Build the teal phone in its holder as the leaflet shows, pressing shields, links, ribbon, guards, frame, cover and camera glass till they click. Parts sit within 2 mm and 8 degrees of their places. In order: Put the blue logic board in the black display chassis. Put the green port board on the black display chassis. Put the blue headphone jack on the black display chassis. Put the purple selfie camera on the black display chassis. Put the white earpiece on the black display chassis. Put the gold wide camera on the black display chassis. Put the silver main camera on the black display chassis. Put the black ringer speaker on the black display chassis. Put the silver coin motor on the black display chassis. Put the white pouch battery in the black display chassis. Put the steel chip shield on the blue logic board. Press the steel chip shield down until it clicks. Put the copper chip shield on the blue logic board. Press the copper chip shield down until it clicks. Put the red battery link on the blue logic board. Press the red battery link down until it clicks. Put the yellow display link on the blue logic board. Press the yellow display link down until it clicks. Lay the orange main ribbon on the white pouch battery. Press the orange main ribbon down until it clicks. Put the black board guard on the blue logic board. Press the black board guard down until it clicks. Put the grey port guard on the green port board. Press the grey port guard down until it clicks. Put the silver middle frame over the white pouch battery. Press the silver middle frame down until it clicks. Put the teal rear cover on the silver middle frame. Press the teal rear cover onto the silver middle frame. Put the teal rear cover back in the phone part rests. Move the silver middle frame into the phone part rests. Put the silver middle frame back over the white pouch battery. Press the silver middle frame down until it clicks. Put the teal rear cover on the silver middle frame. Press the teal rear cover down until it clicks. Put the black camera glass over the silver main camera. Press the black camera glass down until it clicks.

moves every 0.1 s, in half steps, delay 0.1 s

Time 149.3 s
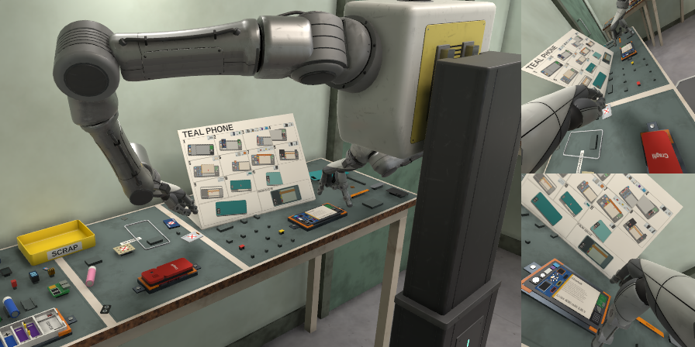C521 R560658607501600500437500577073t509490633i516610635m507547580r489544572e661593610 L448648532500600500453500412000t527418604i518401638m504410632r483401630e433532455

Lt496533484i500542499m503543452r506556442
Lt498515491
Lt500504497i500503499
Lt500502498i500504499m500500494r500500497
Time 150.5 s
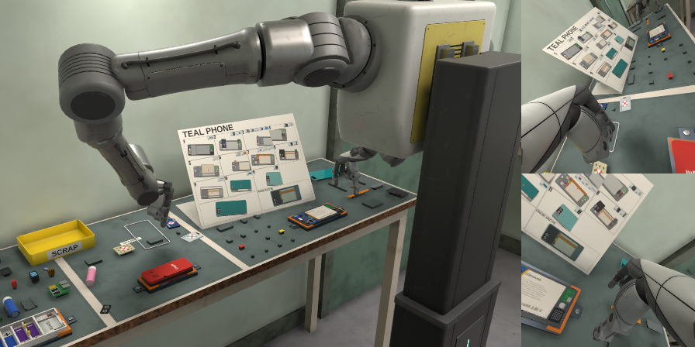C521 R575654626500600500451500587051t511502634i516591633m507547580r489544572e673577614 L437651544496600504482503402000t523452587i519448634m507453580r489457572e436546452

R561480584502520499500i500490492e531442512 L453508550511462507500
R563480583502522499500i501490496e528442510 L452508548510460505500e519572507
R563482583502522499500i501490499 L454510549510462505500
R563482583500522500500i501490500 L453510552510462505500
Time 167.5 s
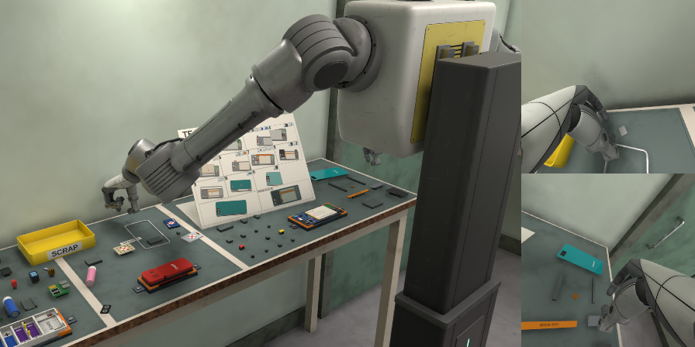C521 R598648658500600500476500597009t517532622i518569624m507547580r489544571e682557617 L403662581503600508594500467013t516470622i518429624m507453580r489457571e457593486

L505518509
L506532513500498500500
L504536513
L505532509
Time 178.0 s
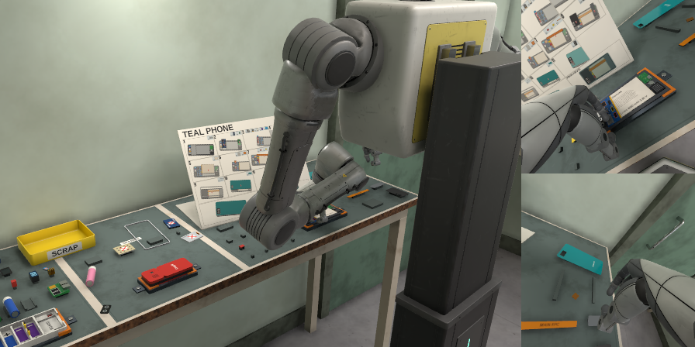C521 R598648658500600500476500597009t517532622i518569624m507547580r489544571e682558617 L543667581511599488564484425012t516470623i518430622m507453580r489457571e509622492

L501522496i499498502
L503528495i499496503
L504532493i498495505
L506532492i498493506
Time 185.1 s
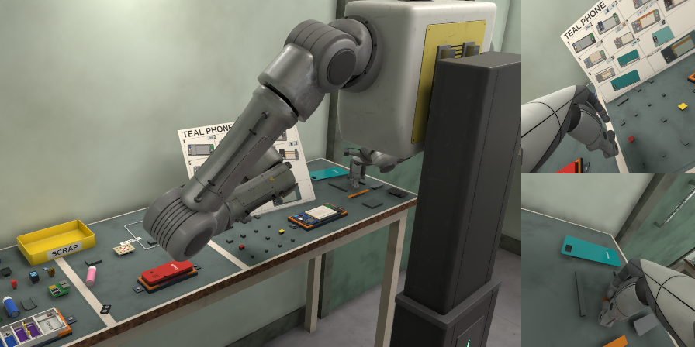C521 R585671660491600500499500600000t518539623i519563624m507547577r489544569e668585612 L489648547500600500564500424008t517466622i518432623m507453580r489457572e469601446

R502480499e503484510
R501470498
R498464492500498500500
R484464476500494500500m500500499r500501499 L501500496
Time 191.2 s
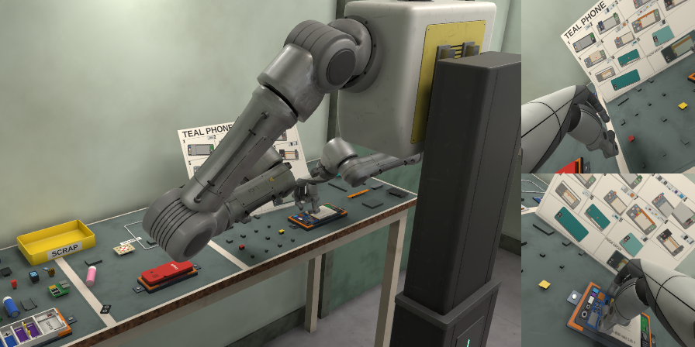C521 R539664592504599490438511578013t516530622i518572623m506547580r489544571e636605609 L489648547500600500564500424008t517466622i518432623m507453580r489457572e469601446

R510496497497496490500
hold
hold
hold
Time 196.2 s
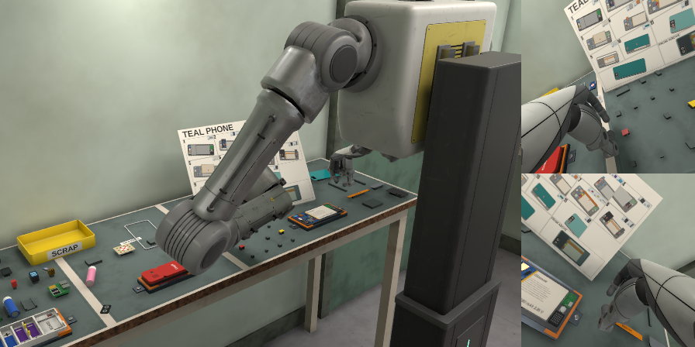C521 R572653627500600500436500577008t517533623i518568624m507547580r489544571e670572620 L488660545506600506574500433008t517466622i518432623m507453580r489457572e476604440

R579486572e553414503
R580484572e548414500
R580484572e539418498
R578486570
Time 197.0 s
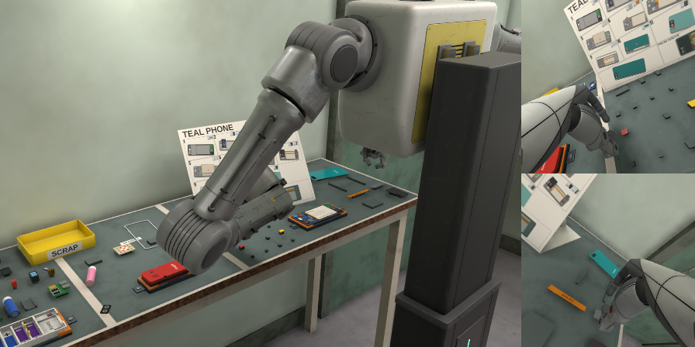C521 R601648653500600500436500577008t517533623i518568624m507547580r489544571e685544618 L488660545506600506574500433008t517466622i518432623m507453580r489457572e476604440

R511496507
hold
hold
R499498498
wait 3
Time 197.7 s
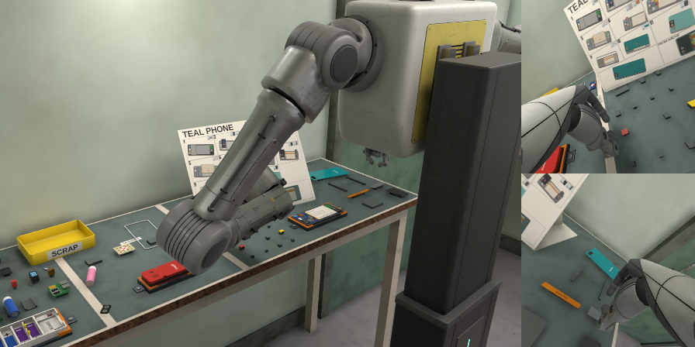C521 R602648654500600500436500577008t517533623i518568624m507547580r489544571e685543618 L488660545506600506574500433008t517466622i518432623m507453580r489457572e476604440

R499498496
R498498494
hold
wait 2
L504508501500498500500
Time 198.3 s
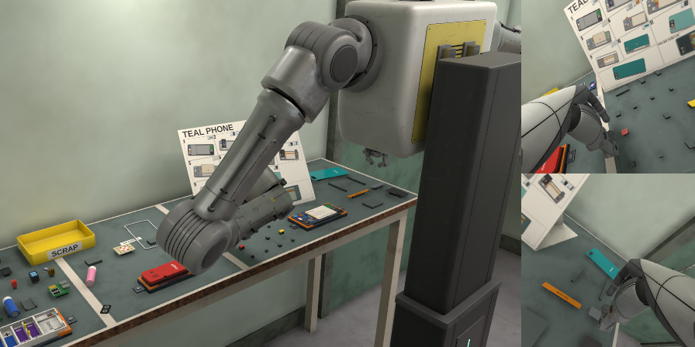C521 R602648654500600500436500577008t517533623i518568624m507547580r489544571e685543618 L488660545506600506574500433008t517466622i518432623m507453580r489457572e476604440

L509520503500496500500
L512534505500496500500
L512540505500496500500e516516512
L509534501
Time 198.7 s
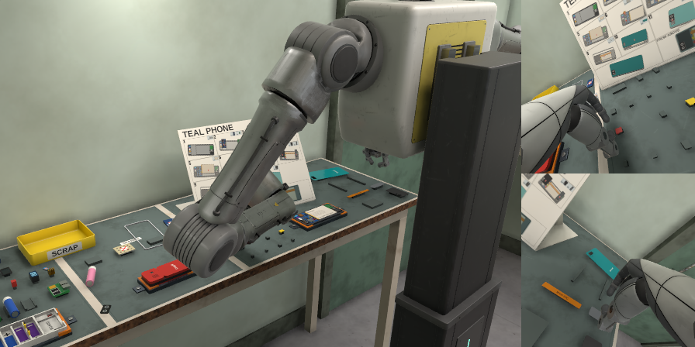C521 R602648654500600500436500577008t517533623i518568624m507547580r489544571e685543618 L490666546506600506576500435008t517466622i518432623m507453580r489457572e479607442

L502520499
L499510498
L499506496
hold
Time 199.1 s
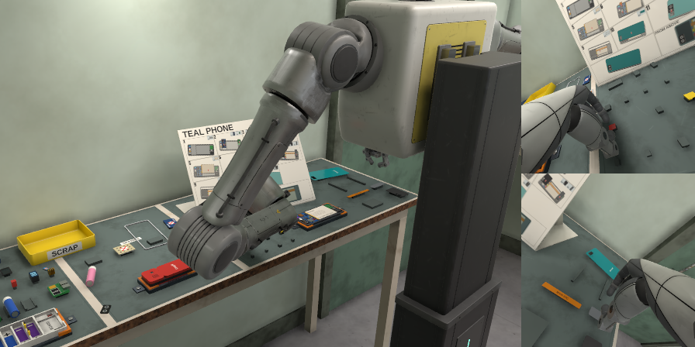C521 R602648654500600500436500577008t517533623i518568624m507547580r489544571e685543618 L490670547506600506576500435008t517466622i518432623m507453580r489457572e480608443

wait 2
Lt500497500i500503500
Lt501495500i501504500
Li501504500
Lt501495500i501504500
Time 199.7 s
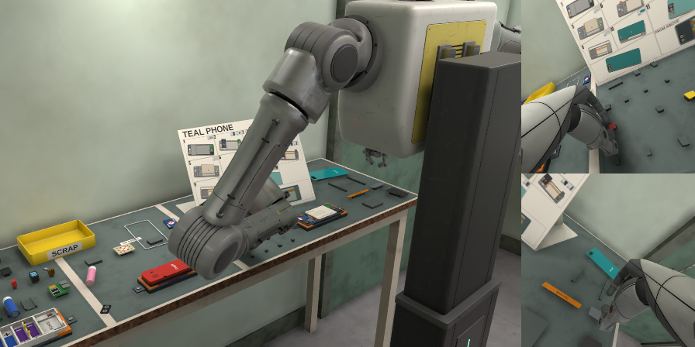C521 R602648654500600500436500577008t517533623i518568624m507547580r489544571e685543618 L490670547505600506576500435001t518462622i519436623m507453580r489457572e480608443

Lt501495500i500504500
Lt501495500i500504500
Lt501495500i500504500
Lt500498499i500502499m500500499r500500499
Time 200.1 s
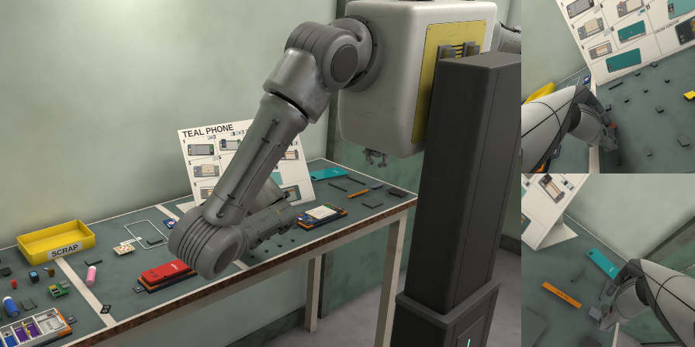C521 R602648654500600500436500577008t517533623i518568624m507547580r489544571e685543618 L490669547505600506576500435000t518459623i519439624m507453580r489457572e480608443

Lm500500497r500500497
L499498498
L501492498m500500497r500500497
L501484498t500497499m500500497r500499498
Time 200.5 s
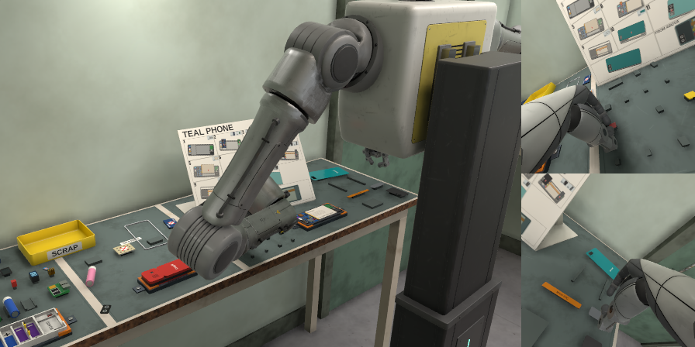C521 R602648654500600500436500577008t517533623i518568624m507547580r489544571e685543618 L490669547505600506576500435000t518459622i519439623m507453577r489457569e480608443

L502476499
L502470501502500499500
L514470510
L535478525e508516533
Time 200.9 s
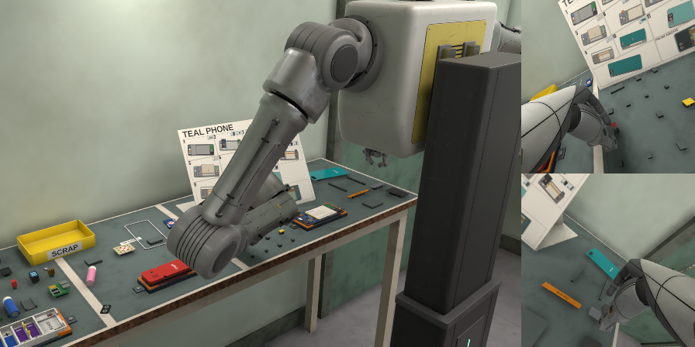C521 R602648654500600500436500577008t517533623i518568624m507547580r489544571e685543618 L493663548506600507576500435000t518458622i519439624m507453575r489456567e480608443

L557486541500502500500e521530554
L571492556e536538569
L579498561e546542576
L584498562502502499500e551538578
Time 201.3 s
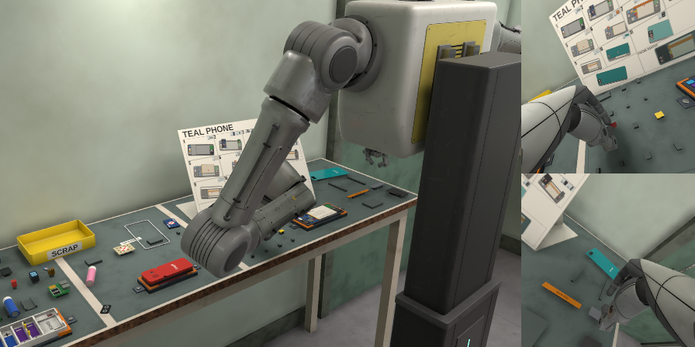C521 R602648654500600500436500577008t517533623i518568624m507547580r489544571e685543618 L505662558506600507575500434000t518458622i519439624m507453575r489456567e487615456

L584498562e553534578
L581498561e555528577
L580498563502502499500e556522579
L582500563e555518577
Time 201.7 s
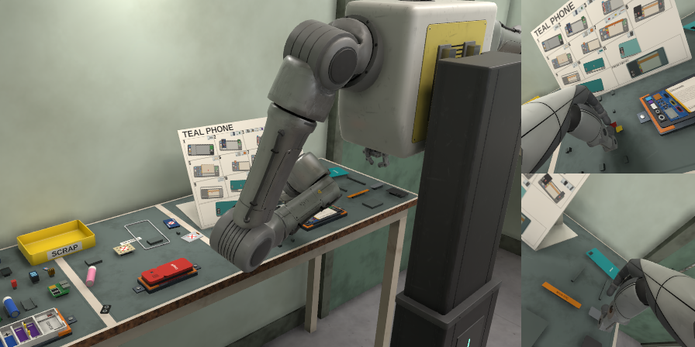C521 R602648654500600500436500577008t517533623i518568624m507547580r489544571e685543618 L522662571506600508575501434000t518458622i519439624m507453575r489456567e498621472

L581500561e559514576
L581498561501502498500e559508576
R499496498 L571498554e551504566
L553500538e540500548
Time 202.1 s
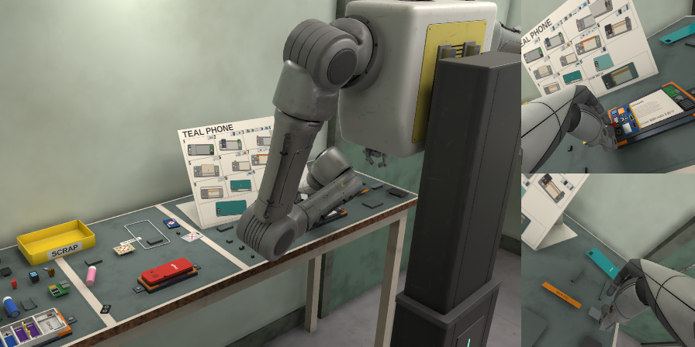C521 R602648654500600500436500577008t517533623i518568624m507547580r489544571e685543618 L539662584507599508574500433000t518458622i519439624m507453575r489456567e510623486

L532502522
L516504510
L505506503
L501506498
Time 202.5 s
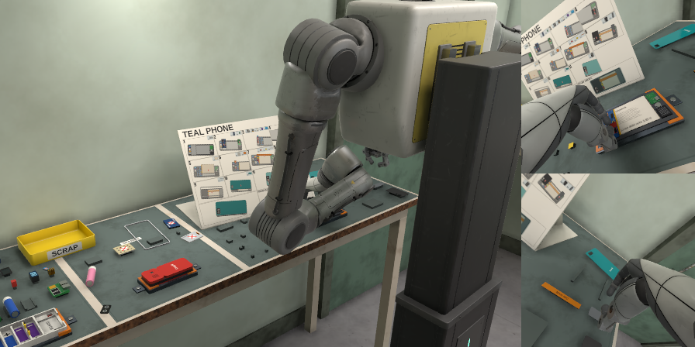C521 R602648654500600500436500577008t517533623i518568624m507547580r489544571e685543618 L544664587507599508574500433000t518458622i519439624m507453575r489456567e514623490

hold
hold
L499498498
hold
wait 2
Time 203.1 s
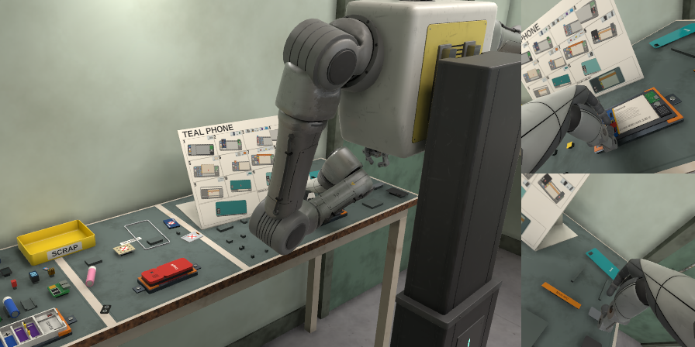C521 R602648654500600500436500577008t517533623i518568624m507547580r489544571e685543618 L544664587507599508574500433000t518458622i519439624m507453575r489456567e514623490

L499506498500502500500t499498499i500503499r500500499
L497512497
L497514497501502502500t499498499
L499510496t499498499
L501508498t499498499
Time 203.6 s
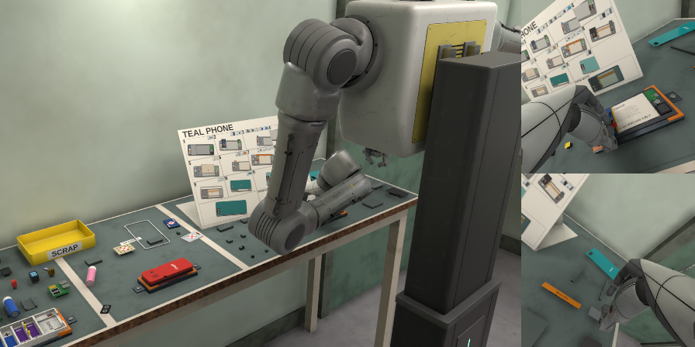C521 R602648654500600500436500577008t517533623i518568624m507547580r489544571e685543618 L543666587507599508573501432000t518459622i519439624m507453575r489456566e514623490

L501506498t499498500
Lt499498499
Lt499498499i500502499
L499500498t500499500i500501500
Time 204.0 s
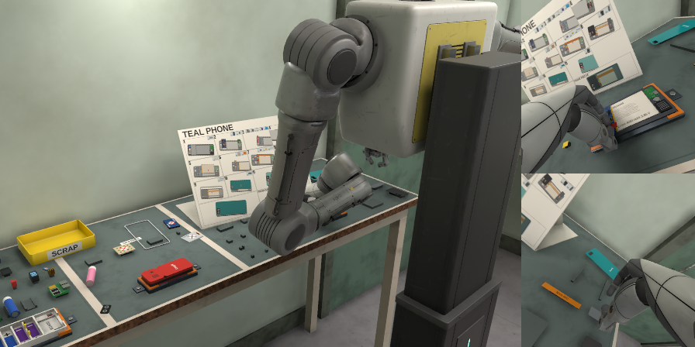C521 R602648654500600500436500577008t517533623i518568624m507547580r489544571e685543618 L543667587506599508573501432000t518459622i519439623m507453575r489456566e514623489

Lt500501500i500499500
hold
Lt500501500i500498500
Lt500502500i500498500
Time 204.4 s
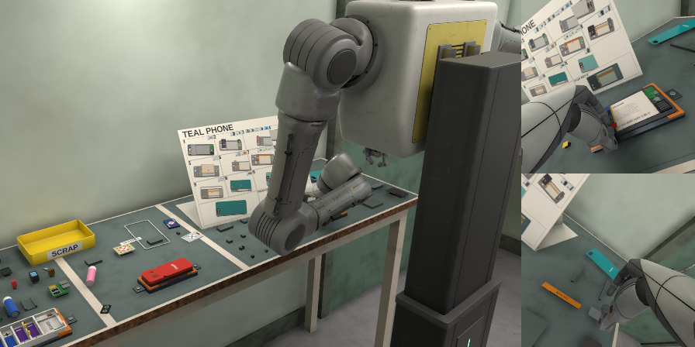C521 R602648654500600500436500577008t517533623i518568624m507547580r489544571e685543618 L543668587507599508573501432000t518460622i519439623m507453575r489456566e514623489

Lt499503500i499496500
Lt499504500m500500502r500500502
Lr500501503
Lm500500502r500501504
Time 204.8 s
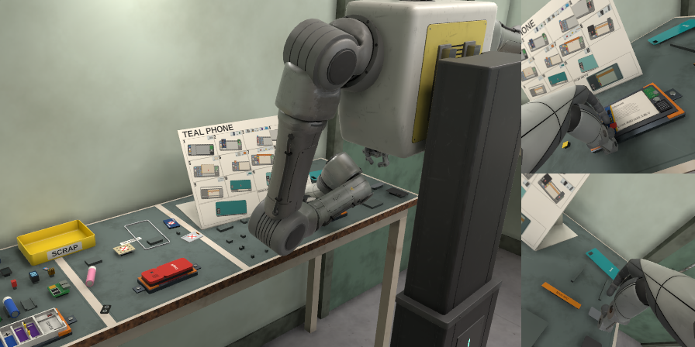C521 R602648654500600500436500577008t517533623i518568624m507547580r489544571e685543618 L543668587507599508573501432003t517463622i518435623m507453576r489456567e514623489

Lm500500502
L499492496m499500502r500500502
L499488496m499500502
L499486498m500500502
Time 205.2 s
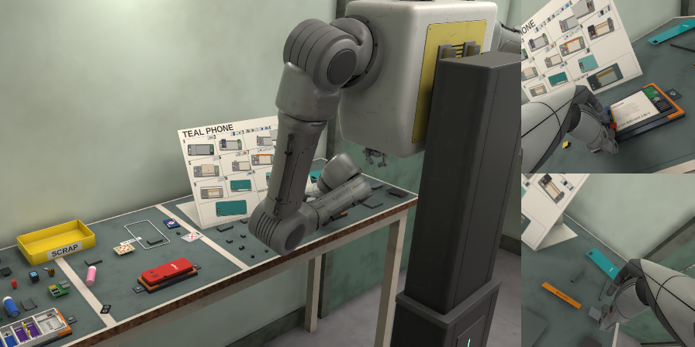C521 R602648654500600500436500577008t517533623i518568624m507547580r489544571e685543618 L543667587506599508573501432004t517464622i518434624m507453578r489457571e514623489

L501486498498502499500t500502500i500499500
L503486489489508497500t499505500i499495500
L504488480478514496500t499506500i499494500
L506490477475516495500e487494519
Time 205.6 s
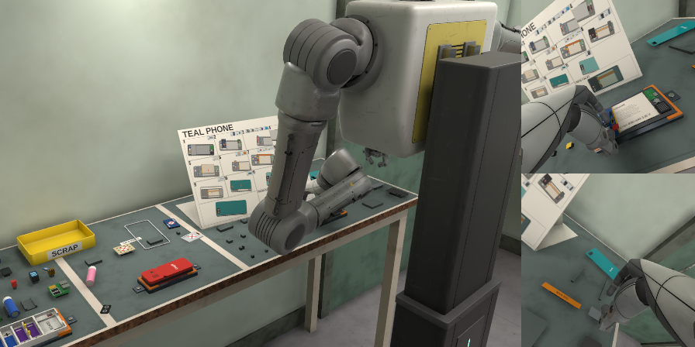C521 R602648654500600500436500577008t517533623i518568624m507547580r489544571e685543618 L544664586508600503570496429008t517467622i518431624m507453580r489456571e513623490

L505492482480514496500i500498500
L502494487486510496500
L501496491491506497500
hold
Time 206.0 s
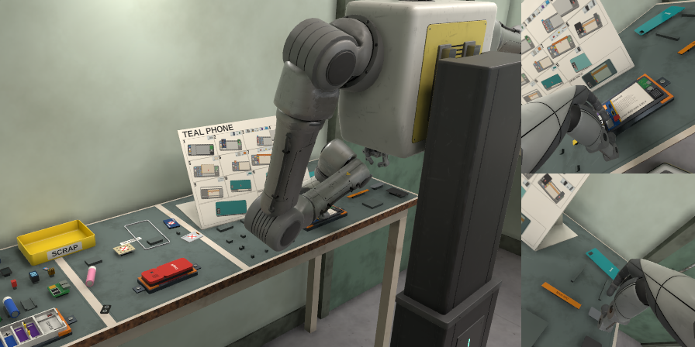C521 R602648654500600500436500577008t517533623i518568624m507547580r489544571e685543618 L545663582510599489564485424013t516470622i518428624m507453580r489456571e511622493

hold
hold
L506502505
L512506513
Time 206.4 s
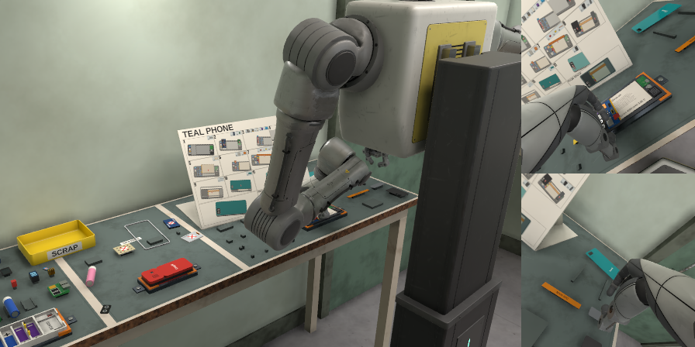C521 R602648654500600500436500577008t517533623i518568624m507547580r489544571e685543618 L545663582511599488563484424013t516470622i518428624m507453580r489456571e512622493

L510508512
L503508503
L499506498500500500500
L499506496
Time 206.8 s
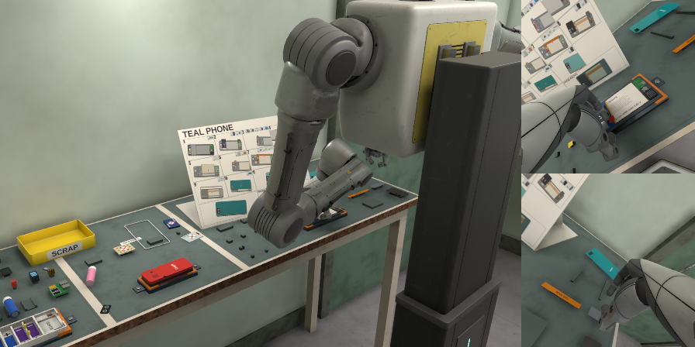C521 R602648654500600500436500577008t517533623i518568624m507547580r489544571e685543618 L546665584511599487563483424013t516470622i518428624m507453580r489456571e513622495

L501506498
L501506498
L501508498
L499510496
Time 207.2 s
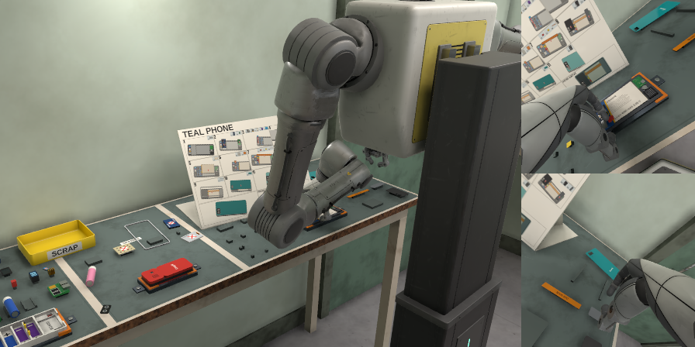C521 R602648654500600500436500577008t517533623i518568624m507547580r489544571e685543618 L546666584510599487563484424013t516470622i518429623m507453580r489456571e513622495

L501516496
L501522496
L503528495i499497503
L505532494i499496505
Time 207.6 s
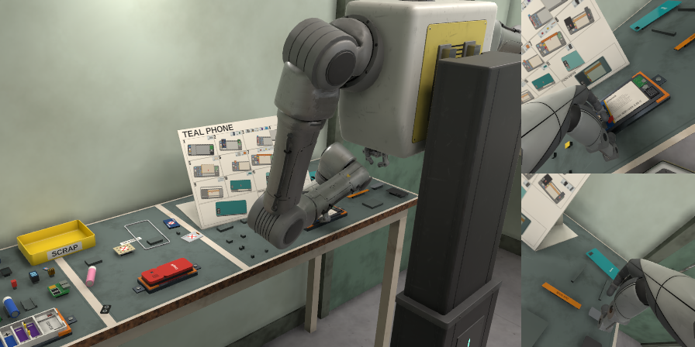C521 R602648654500600500436500577008t517533623i518568624m507547580r489544571e685543618 L546668585510599489564485424011t516470622i519432619m507453580r489456571e513622494

L506530492i498494507
L508526491i498491509
L508512491i497490510
L508498491i497488511
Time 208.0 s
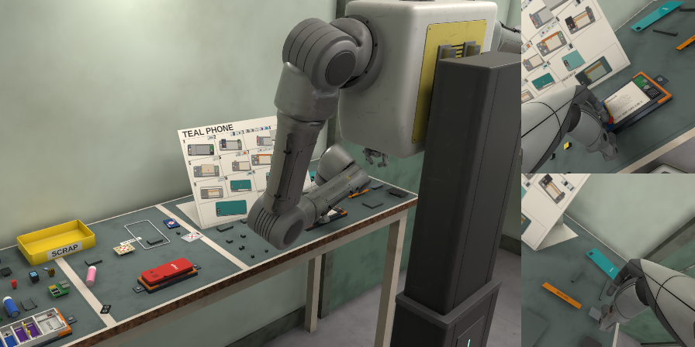C521 R602648654500600500436500577008t517533623i518568624m507547580r489544571e685543618 L545668585510599490564486424011t516470622i519433620m507453580r489456571e513622494

L506490492i497487509e499498509
L504486493i497488507
L501486496498500501500i498489504
L499488496501500504500
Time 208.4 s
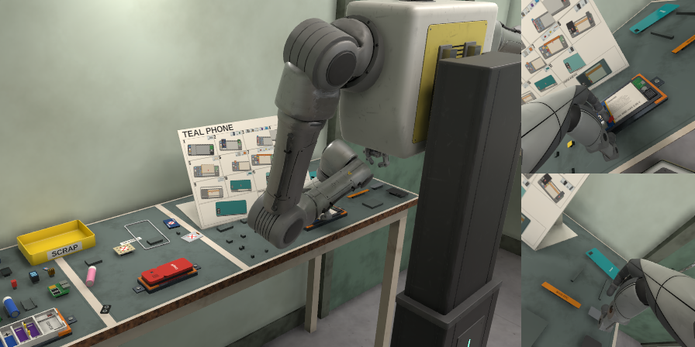C521 R602648654500600500436500577008t517533623i518568624m507547580r489544571e685543618 L547665584510599488563484424016t516470622i516423628m507453580r489456571e513622495

L499486496504500505500i500497500
L499482496508500506500i501506496
L492478502511500507500i502508495
L485478507514500510500i501507496
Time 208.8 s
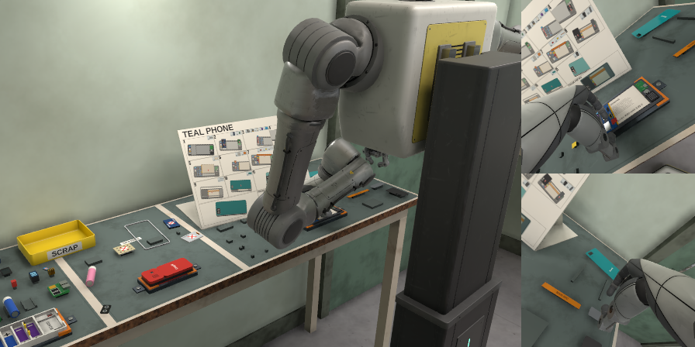C521 R602648654500600500436500577008t517533623i518568624m507547580r489544571e685543618 L546661585506600493564491424015t516470622i517425625m507453580r489456571e512622494

L484482509512500511500
L489490505509500508500
L492494502
L496496499502500501500
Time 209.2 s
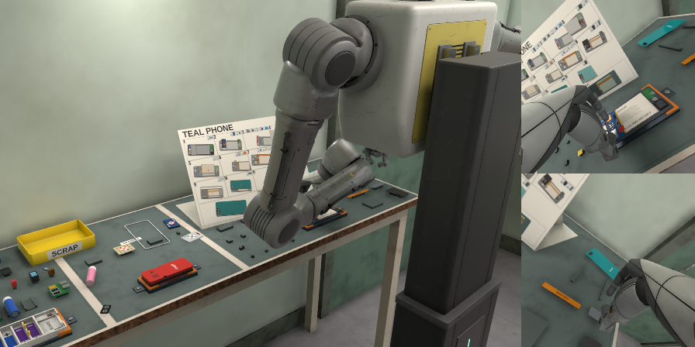C521 R602648654500600500436500577008t517533623i518568624m507547580r489544571e685543618 L543659587501600499564499423013t516470622i518428624m507453580r489456571e511622494

L498498499502500501500
hold
hold
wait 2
L483498486502498499500t501496500i501504500
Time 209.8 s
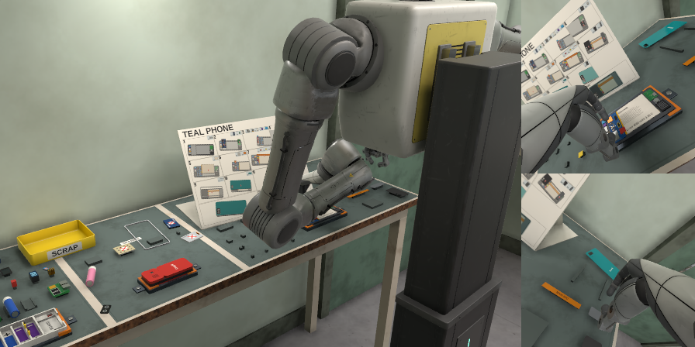C521 R602648654500600500436500577008t517533623i518568624m507547580r489544571e685543618 L543659587500600500564500423013t516470622i518428624m507453580r489456571e511622494

L464500471503496497500t500495499i501506498e472500471
L440502454505492494500t502481494i504519492m500500498r500500498e456500446
L424504442505488494500t500499500i500501500m500500501r500500501e452498431
L414504436505486494500r500500501e451496421
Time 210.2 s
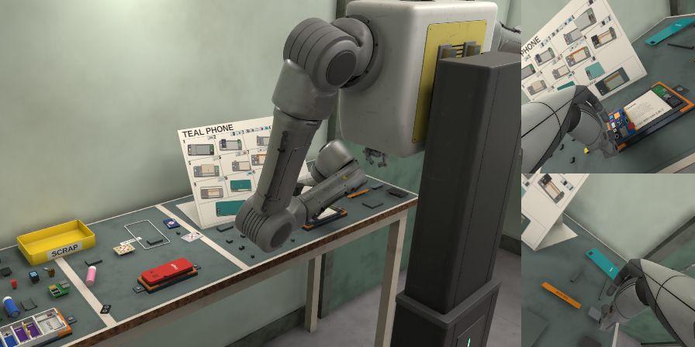C521 R602648654500600500436500577008t517533623i518568624m507547580r489544571e685543618 L534659581502600502567500426000t518459620i520440620m507453579r489456570e503622484

L418504437505488496500r500500501e455492422
L435504451505490496500e466490437
L456502465503492497500e477492459
L475500478
